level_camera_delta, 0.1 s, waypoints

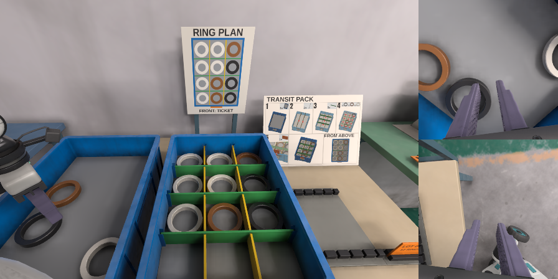R 520 336 -22, 0 100 0, -19 0 -98, 28. L -391 419 272, 1 100 0, 79 0 -61, 28. Base. Camera 1291, 0 58 81, 100 0 0

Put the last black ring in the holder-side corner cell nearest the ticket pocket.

R500500500500499500499 L436527496501500501500 B500500501
